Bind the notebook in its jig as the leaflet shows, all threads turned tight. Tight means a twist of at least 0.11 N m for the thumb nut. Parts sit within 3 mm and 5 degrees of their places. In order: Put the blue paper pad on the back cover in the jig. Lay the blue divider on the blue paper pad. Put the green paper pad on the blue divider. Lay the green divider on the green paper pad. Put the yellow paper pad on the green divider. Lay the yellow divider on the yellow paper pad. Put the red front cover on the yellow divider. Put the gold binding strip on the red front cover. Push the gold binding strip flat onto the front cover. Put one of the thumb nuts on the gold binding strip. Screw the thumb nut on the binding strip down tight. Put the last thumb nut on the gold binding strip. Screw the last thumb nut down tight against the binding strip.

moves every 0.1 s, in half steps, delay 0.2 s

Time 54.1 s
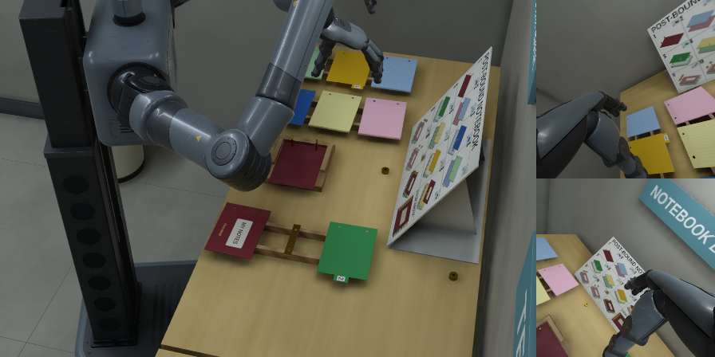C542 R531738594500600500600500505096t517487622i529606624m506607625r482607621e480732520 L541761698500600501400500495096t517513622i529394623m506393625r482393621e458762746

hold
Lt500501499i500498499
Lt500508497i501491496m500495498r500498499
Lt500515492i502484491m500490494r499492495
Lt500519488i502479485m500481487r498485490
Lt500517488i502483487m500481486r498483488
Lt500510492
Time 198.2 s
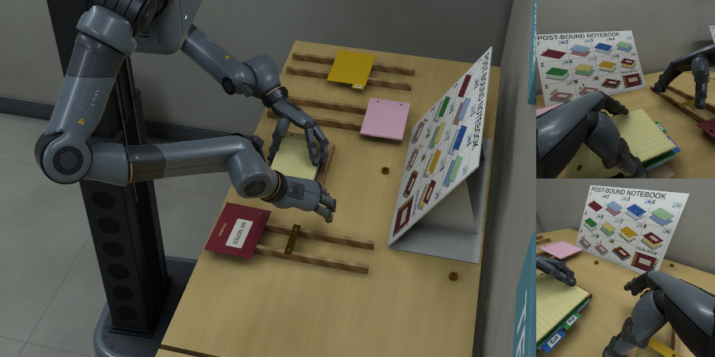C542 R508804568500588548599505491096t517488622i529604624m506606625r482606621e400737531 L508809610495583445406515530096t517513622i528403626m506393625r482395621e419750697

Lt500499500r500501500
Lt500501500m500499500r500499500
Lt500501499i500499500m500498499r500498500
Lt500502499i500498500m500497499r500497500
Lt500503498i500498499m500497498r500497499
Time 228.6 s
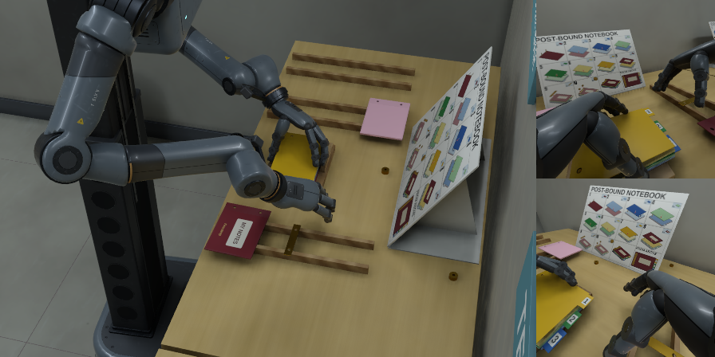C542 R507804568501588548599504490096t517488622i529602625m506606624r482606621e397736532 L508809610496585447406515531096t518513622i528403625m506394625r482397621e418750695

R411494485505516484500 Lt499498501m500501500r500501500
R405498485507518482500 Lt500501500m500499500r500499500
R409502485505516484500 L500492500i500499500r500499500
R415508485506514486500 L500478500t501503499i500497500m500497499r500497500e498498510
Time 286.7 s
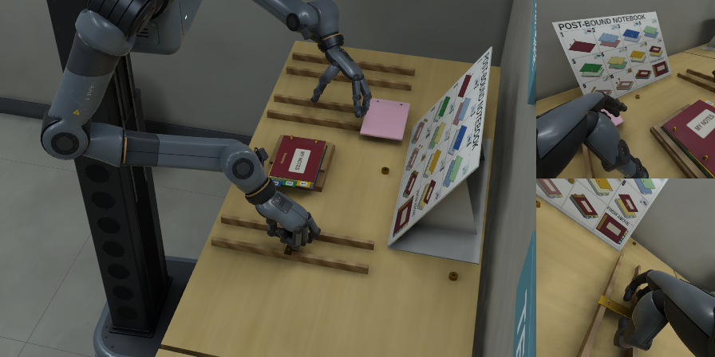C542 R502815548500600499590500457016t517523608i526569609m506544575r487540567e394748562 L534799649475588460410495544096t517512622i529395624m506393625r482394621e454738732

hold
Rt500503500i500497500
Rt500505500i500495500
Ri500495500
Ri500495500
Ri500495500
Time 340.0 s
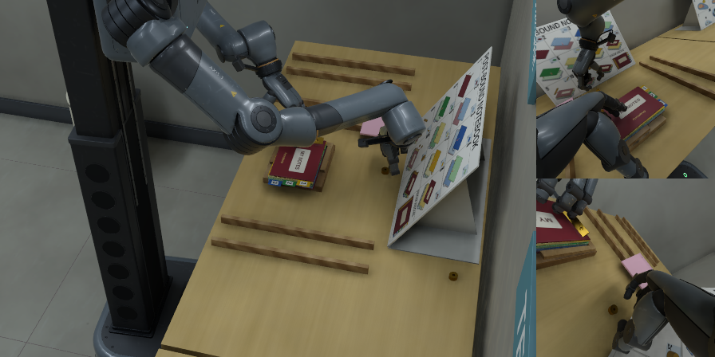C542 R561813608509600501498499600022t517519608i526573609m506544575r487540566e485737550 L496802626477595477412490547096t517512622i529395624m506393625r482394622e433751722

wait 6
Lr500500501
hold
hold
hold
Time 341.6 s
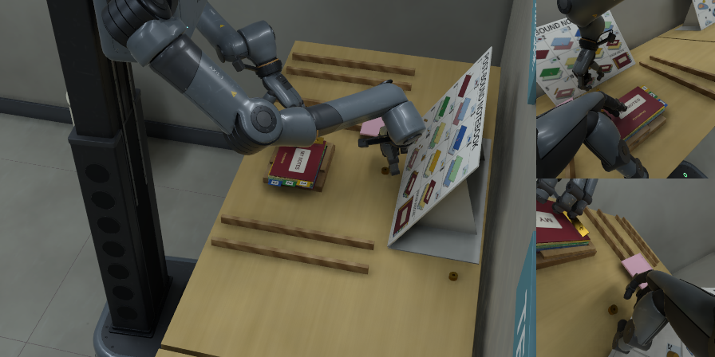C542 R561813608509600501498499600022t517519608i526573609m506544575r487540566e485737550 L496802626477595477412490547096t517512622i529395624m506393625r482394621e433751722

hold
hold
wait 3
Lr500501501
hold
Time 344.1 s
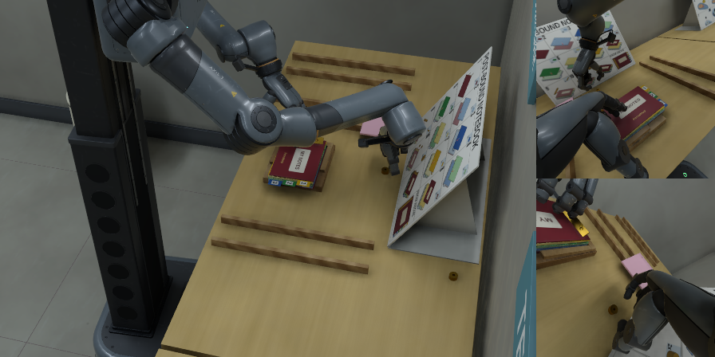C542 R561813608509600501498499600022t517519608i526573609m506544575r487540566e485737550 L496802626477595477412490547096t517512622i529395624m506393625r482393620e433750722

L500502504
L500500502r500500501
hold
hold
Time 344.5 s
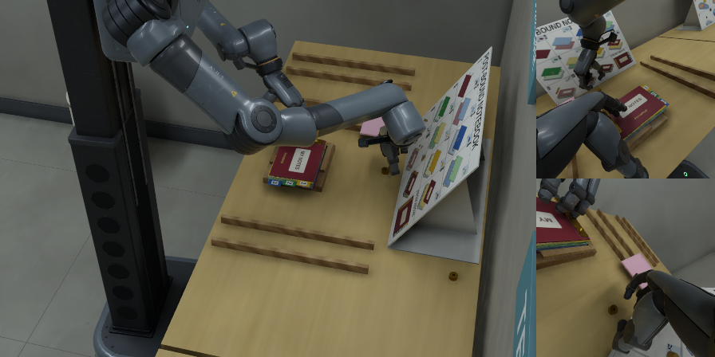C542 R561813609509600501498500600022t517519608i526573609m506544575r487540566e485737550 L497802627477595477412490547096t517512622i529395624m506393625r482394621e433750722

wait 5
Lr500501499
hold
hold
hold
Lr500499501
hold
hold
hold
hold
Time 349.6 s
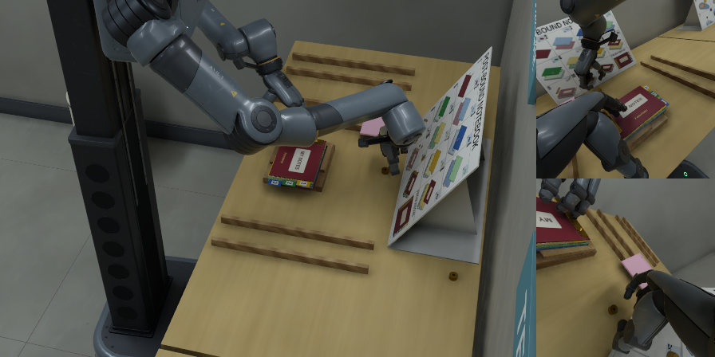C542 R561813608509600501498499600022t517519608i526573609m506544575r487540566e485737550 L497801627477595477412490546096t517512622i529395624m506393625r482394621e433750722

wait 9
L500502500
hold
L498502502
L498504504
hold
L500502504
L500502506
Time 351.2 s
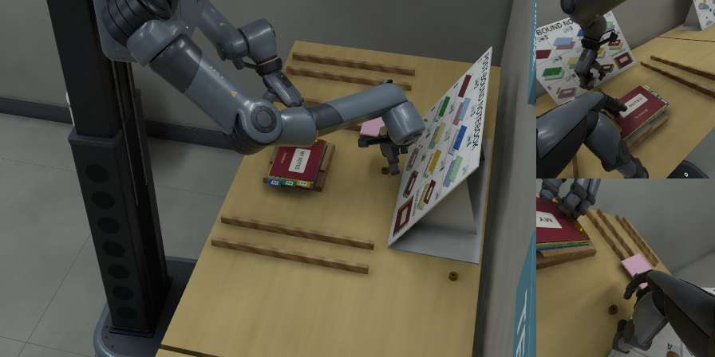C542 R561813608509600501498499600022t517519608i526573609m506544575r487540566e485737550 L497802628478595477412491547096t517512622i529395624m506393625r482393621e433750723

hold
hold
hold
hold
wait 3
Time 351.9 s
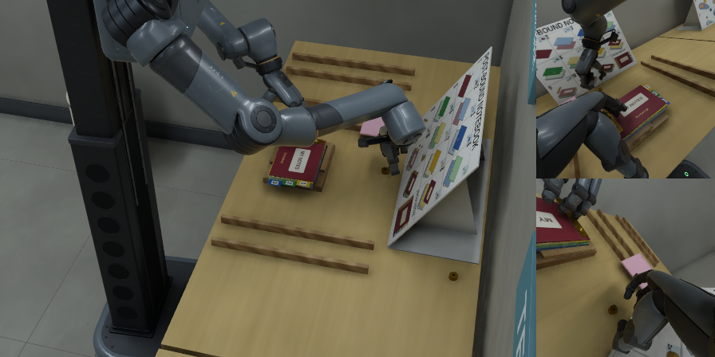C542 R561813608509600501498499600022t517519608i526573609m506544575r487540566e485737550 L497802629478595477412491546096t517512622i529395624m506393625r482394621e433749723

hold
hold
hold
hold
hold
hold
hold
hold
hold
Lr500502501
hold
hold
hold
hold
hold
hold
hold
hold
hold
hold
hold
hold
hold
hold
Lr500502500
hold
hold
hold
hold
hold
hold
hold
Lr500501501
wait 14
L496498496
L492494492
L488494486r500500499
L483496483r500499499
L481498483
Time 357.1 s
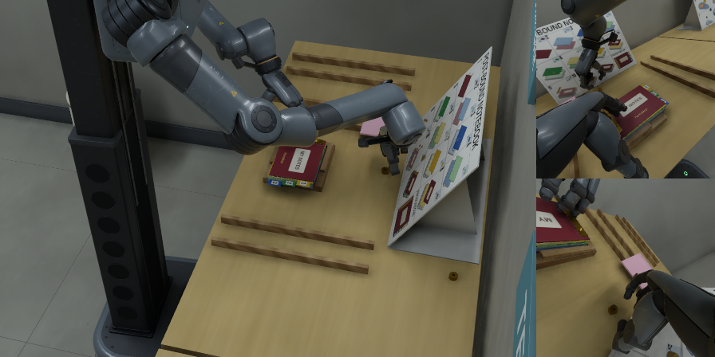C542 R561813609509600501498499600022t517519608i526573609m506544575r487540566e485737550 L496801628477595477412490546096t517512622i529395624m506393625r482395622e432750723

L481502485r500499500
L488508488
L494512494
L496510500
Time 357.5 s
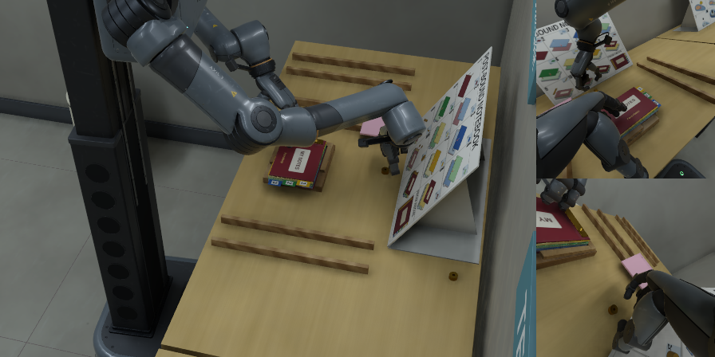C542 R561813608509600501498499600022t517519608i526573609m506544575r487540566e485737550 L492801624477595477412490546096t517512622i529395624m506393625r482394621e430751720

L498504504
L500502506
L500500506
L500500508
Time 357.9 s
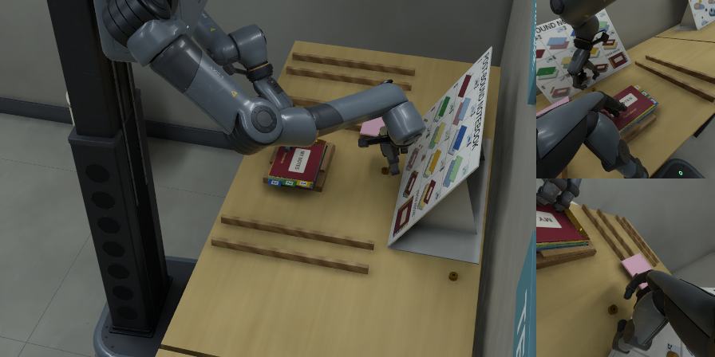C542 R561813608509600501498499600022t517519608i526573609m506544575r487540566e485737550 L491803624477595477412490546096t517512622i529395624m506393625r482393621e429750720

L500500508
L500500506
L500500504
hold
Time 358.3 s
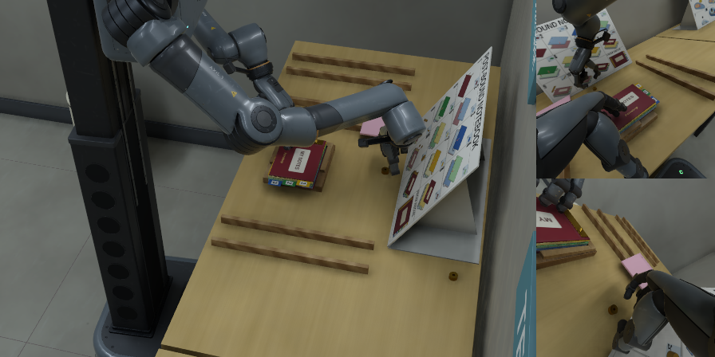C542 R561813608509600501498499600022t517519608i526573609m506544575r487540566e485737550 L491803625477595477412490546096t517512622i529395624m506393625r482393621e429750721

hold
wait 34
L502488496
L506476494
L514460498
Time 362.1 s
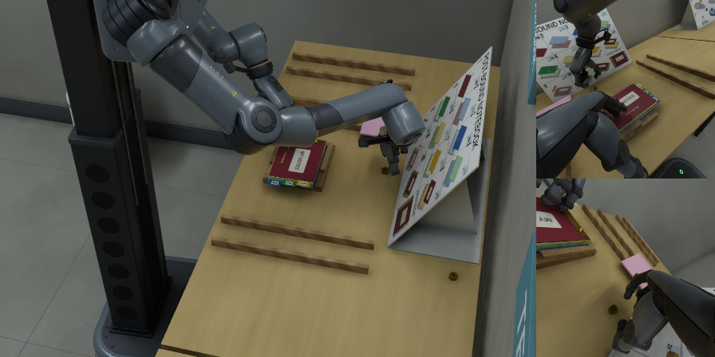C542 R561813608509600501498499600022t517519608i526573609m506544575r487540566e485737550 L491803626477595477412490546096t517512622i529395624m506393625r482393621e429750721

L524448507
L539456529498500502500
L550470552496500502500
L558482566494498500500
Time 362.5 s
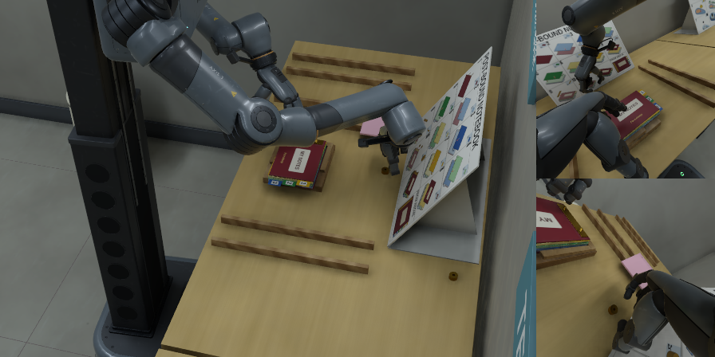C542 R561813608509600501498499600022t517519608i526573609m506544575r487540566e485737550 L495793626477594477412490546096t517512622i529395624m506393625r482393621e433749723

L563492574494498500500
L561496578494498500500
L561496578494498500500
R500500498 L561496576494498502500
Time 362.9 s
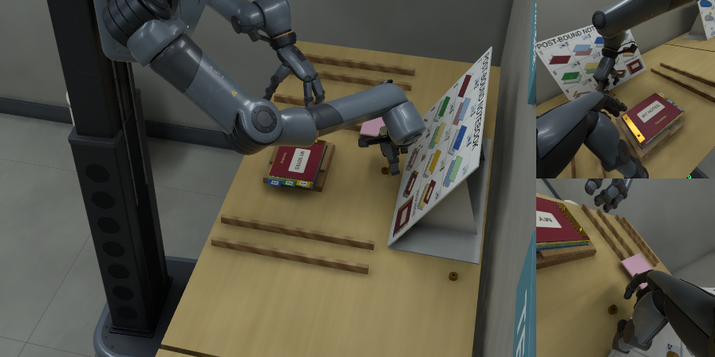C542 R561813609509600501498499600022t517519608i526573609m506544575r487540566e485737550 L507790639476593473412491546096t517512622i529395624m506393625r482393621e437744732

L563496578494498502500
L563496578494498500500
L563498576494498500500
L561496576494498502500
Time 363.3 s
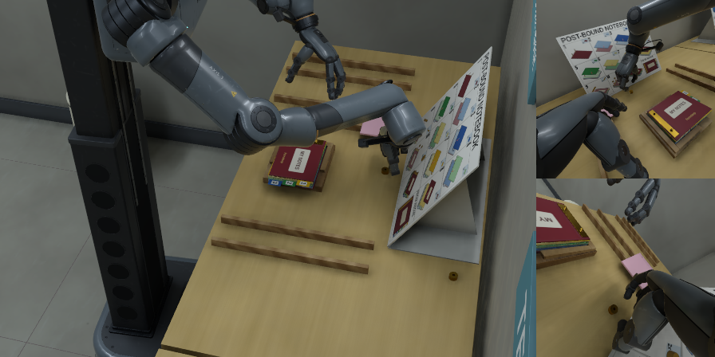C542 R561813608509600501498499600022t517519608i526573609m506544575r487540566e485737550 L522789658476591468411492545096t517512622i529395624m506393625r482393621e445730744

L561496576494498502500
L559496574494496500500
L554496568494496500500
L540498551496498502500
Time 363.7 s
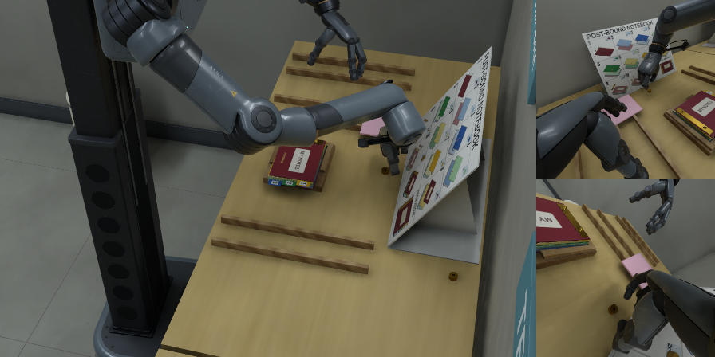C542 R561813608509600501498499600022t517519608i526573609m506544575r487540566e485737550 L534788673475590464411493545096t517512622i529395624m506393625r482393621e450723748

L525498531496500500500
L510500514498500500500
hold
hold
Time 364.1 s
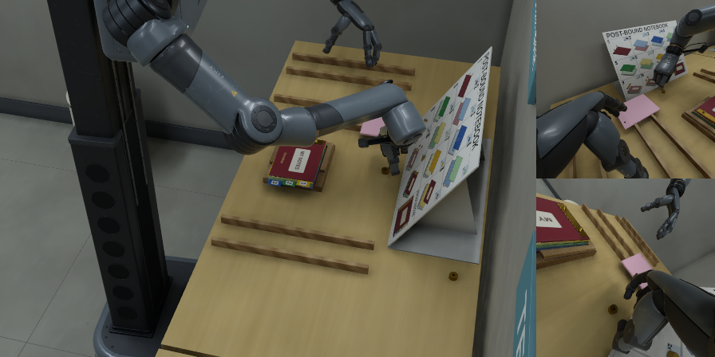C542 R561813608509600501498500600022t517519608i526573609m506544575r487540566e485737550 L543787685476588460410495544096t517512622i529395624m506393625r482393621e454721749

hold
L500500500
hold
hold
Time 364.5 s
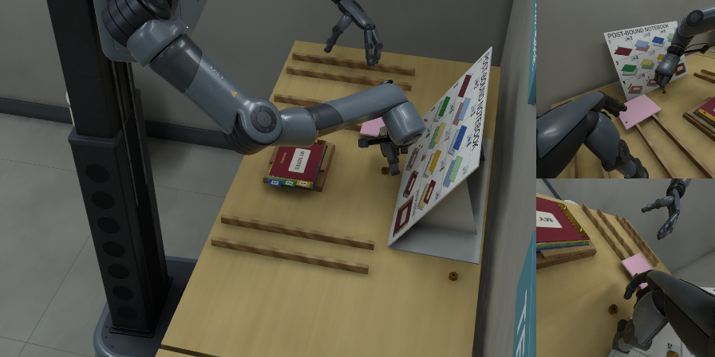C542 R561813608509600501498500600022t517519608i526573609m506544575r487540566e485737550 L544787685475588459410495544096t517512622i529395624m506393625r482393621e454721749

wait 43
R496508504t500501499i500499499
R494518506t500504499i500497499m500500499r500500499
R492524506t500502500i500498500m500501500r500500501
R494524506t500501500i500499500m500501500r500500501
R496520504t500503499i500497499m500500499r500500499
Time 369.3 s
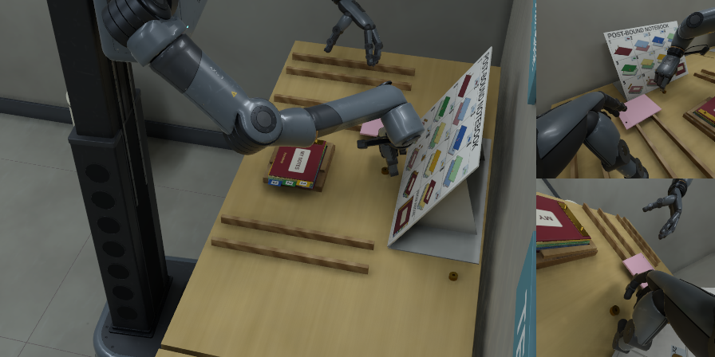C542 R561815609509600501498499600021t517521607i526572609m506544575r487540566e485738551 L544787685475588459410495544096t517512622i529395624m506393625r482393621e454721749

R498516500t500499500i500499500m500499500r500501500
R500514500t500501500i500497500m500499499r500500499
R502514500t500500501i500501501m500500501r500500501
hold
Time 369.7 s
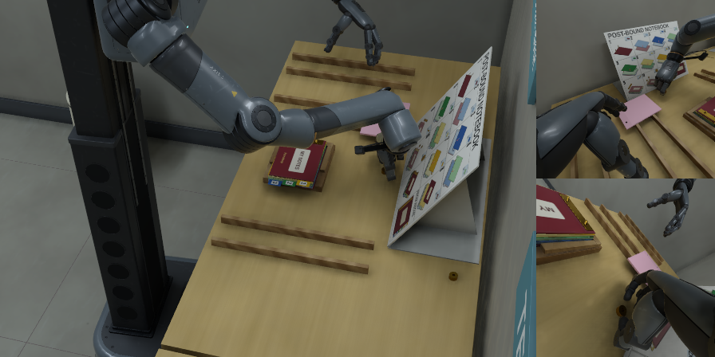C542 R560820610509600501498499600017t518523607i526569608m506544574r487540566e485739554 L544787685475588459410495544096t517512622i529395624m506393625r482393621e454721749

R500502500
hold
Rt500505500i500495500
hold
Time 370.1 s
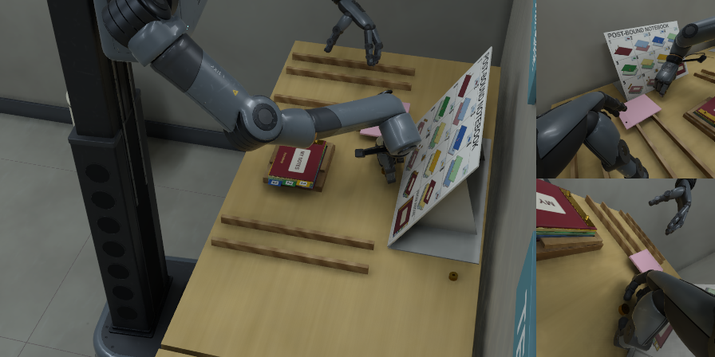C542 R560821610509600501498499600017t518523608i526570609m506544575r487540567e485739555 L544787685475588459410495544096t517512622i529395624m506393625r482393621e454721749

Ri500495500
Ri500495500
Rt500501500i500495500
Rt500501500i500495500
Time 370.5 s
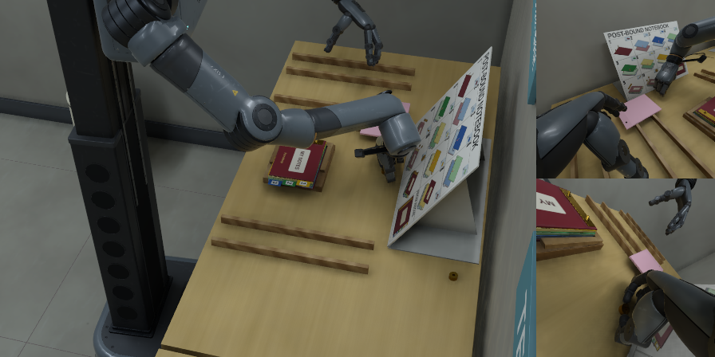C542 R560821610509600501498499600009t518528608i525564609m506544575r487540567e485739555 L544787685475588459410495544096t517512622i529395624m506393625r482393621e454721749

Rt500503500i500495500
Rt500499500i500499500
Rt500501498i500498498m500500499r500500499
Rt501504497i500496497m500500497r500500497
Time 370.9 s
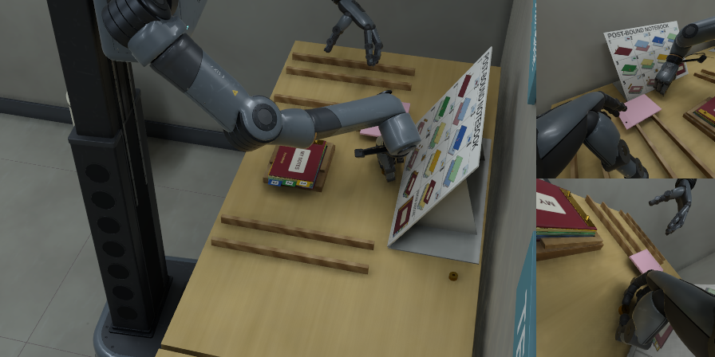C542 R560821610509600501498499600007t517529608i525559610m506544575r487540567e485739555 L544787685475588459410495544096t517512622i529395624m506393625r482393621e454721749

Rt501506497i500495497
Rm500500497r500500497
R500496500t500505499i499494498m500500497r500500497
R500490500m500500497r500500497
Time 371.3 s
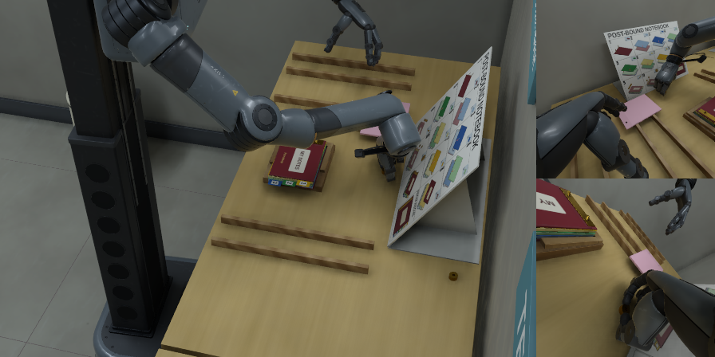C542 R560821610509600501498499600005t518530607i525559608m506544572r487540564e485739555 L544787685475588459410495544096t517512622i529395624m506393625r482393621e454721749

R500486500t501506499m500500497r500500497
R498482500m500500497r500500497
R496474500
R496464500m500500497r500501497
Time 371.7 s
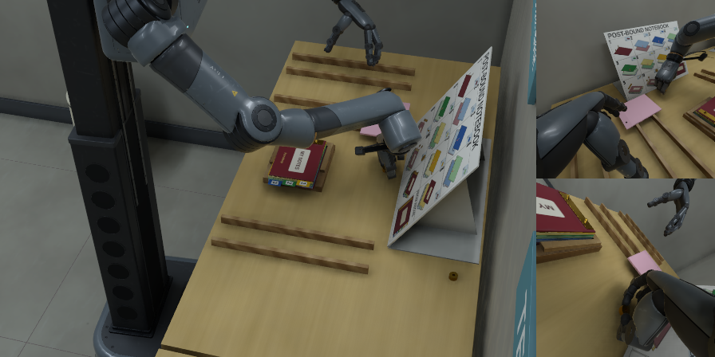C542 R560819610509600501498499600005t517530607i525558609m506544569r487540560e485739554 L544787685475588459410495544096t517512622i529395624m506393625r482393621e454721749

R496464500
R496470500m500500497
R496480500m500501498r500501499
R498492500
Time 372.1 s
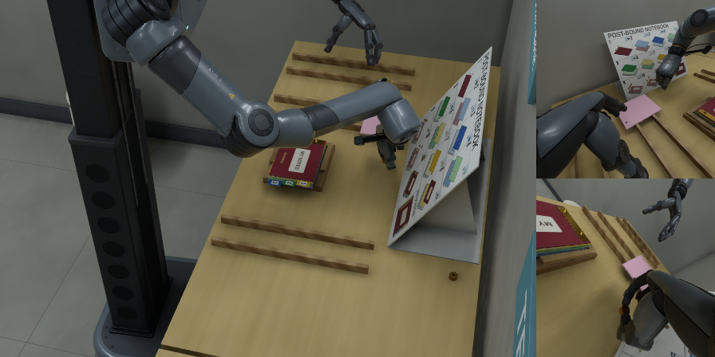C542 R559812610509600501498500600005t517530607i525559609m506544565r487541557e484738549 L544787685475588459410495544096t517512622i529395624m506393625r482393621e454721749

hold
hold
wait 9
R500492500e502490498 L500492500e500494500
R500478500e502476498 L500478500e500480500
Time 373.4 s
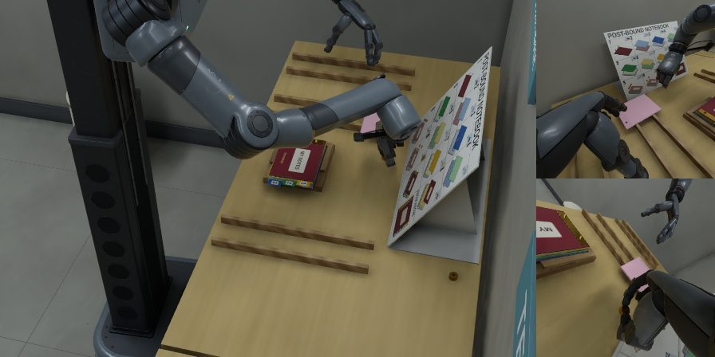C542 R559810610509600501498500600005t517530607i525559609m506545564r487542557e483738548 L544787685475588459410495544096t517512622i529395624m506393625r482393621e454721749

R500468500e502468500 L498468500e500470500
R498472500e500470502 L498472500e500470500
R498484500e500482502 L500484500
hold
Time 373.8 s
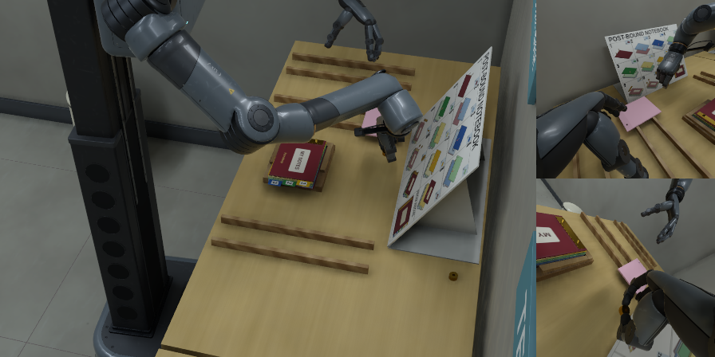C542 R559806610509600501498500600005t517530607i525559609m506545564r487542557e484734547 L544783685475588459410495544096t517512622i529395624m506393625r482393621e454717749

hold
hold
hold
hold
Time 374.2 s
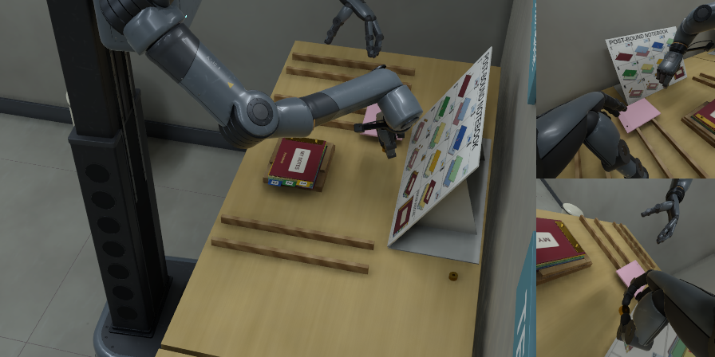C542 R559804610509600501498500600005t517530607i525559609m506545564r487542557e484732548 L544781685475588459410495544096t517512622i529395624m506393625r482393621e454715749

hold
hold
hold
R488494504
R472486511
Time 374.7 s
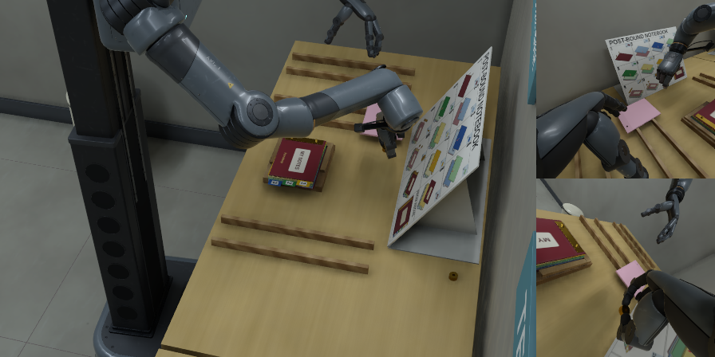C542 R559804610509600501498500600005t517530607i525559609m506545564r487542557e484732548 L544781685475588459410495544096t517512622i529395624m506393625r482393621e454715749

R451478520500496500500t503505498i500494496r500501500
R433474526500490502500
R425482531498480504500
R423492533498470506500
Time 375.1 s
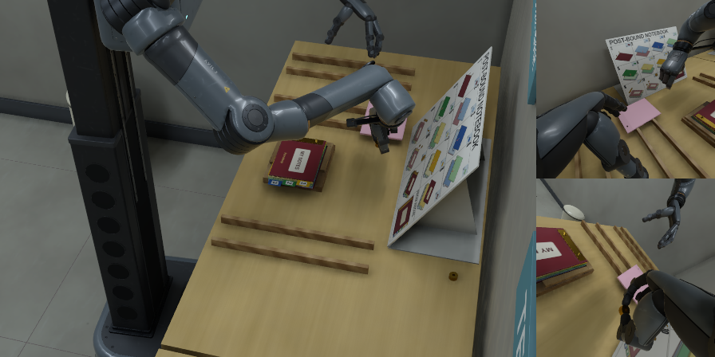C542 R553801613509600501497500600005t517530607i525559609m506545564r486542557e480733544 L544781685475588459410495544096t517512622i529395624m506393625r482393621e454715749

R427496531498466506500
R431500530498466506500
R433502528498466508500
R433502528498466508500
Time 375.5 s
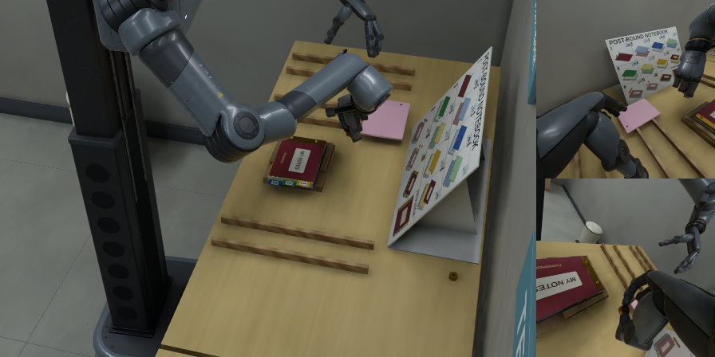C542 R534798620505600501474501597006t518530607i525558609m506545564r486543557e477734541 L544781685475588459410495544096t517512622i529395624m506393625r482393621e454715749

R435502526498472506500
R439506526498476504500
R449512522500484502500
R457514518500492502500
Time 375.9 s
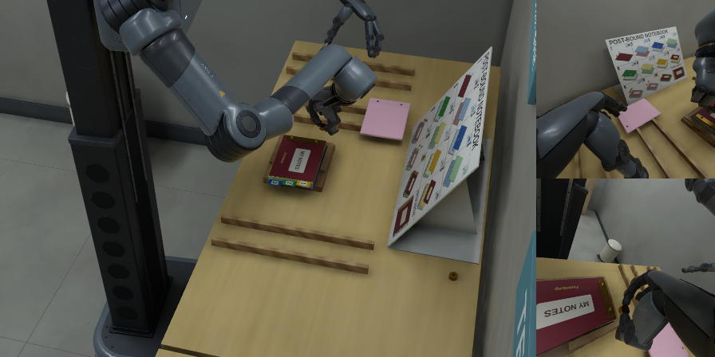C542 R521799626501600501454500589006t518530607i525558609m506545564r486543557e477735542 L544781685475588459410495544096t517512622i529395624m506393625r482393621e454715749

R463514515
R472512513
R484508507
hold
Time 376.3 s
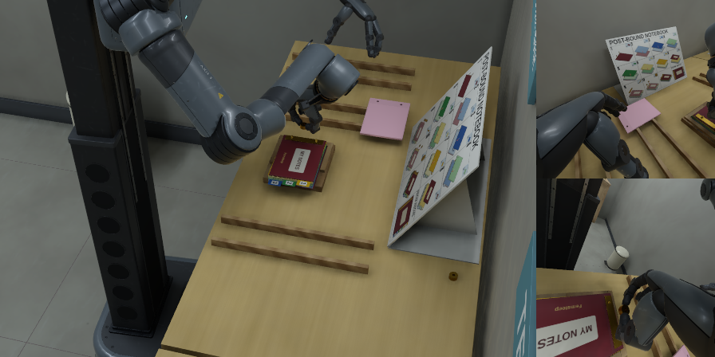C542 R511802630500600500447500585006t518530607i525558609m506545564r486543557e474737543 L544781685475588459410495544096t517512622i529395624m506393625r482393621e454715749

hold
hold
hold
hold
hold
